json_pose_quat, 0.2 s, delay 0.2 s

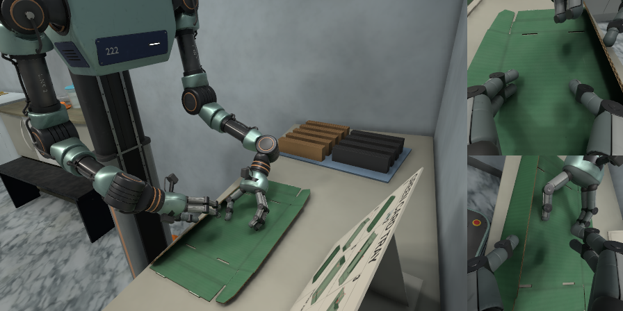R 370 -69 61, 26 72 -64, 83 17 54, 75, tips 0 -48 145, 12 44 147, -12 44 147. L 431 7 21, 8 -80 -60, -100 -4 -9, 74, tips 0 44 145, 12 -46 146, -12 -50 146. Base. Camera 876 -508 547, -59 68 -43, 78 62 -9
{"right": {"position": [0.370, -0.069, 0.061], "rotation": [0.093, -0.492, -0.761, -0.413], "gripper": 0.075, "thumb": [0.000, -0.048, 0.145], "index": [0.012, 0.044, 0.147], "middle": [-0.012, 0.044, 0.147]}, "left": {"position": [0.431, 0.007, 0.021], "rotation": [0.280, 0.629, -0.635, 0.349], "gripper": 0.074, "thumb": [0.000, 0.044, 0.145], "index": [0.012, -0.046, 0.146], "middle": [-0.012, -0.050, 0.146]}, "base": [0.000, 0.000, 0.000]}

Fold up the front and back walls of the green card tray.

{"right": {"position": [0.369, -0.070, 0.075], "rotation": [0.085, -0.491, -0.760, -0.416], "gripper": 0.061, "thumb": [0.000, -0.036, 0.145]}, "left": {"position": [0.427, 0.008, 0.007], "rotation": [0.274, 0.629, -0.641, 0.344], "gripper": 0.078, "thumb": [0.000, 0.051, 0.146], "middle": [-0.012, -0.041, 0.147]}}
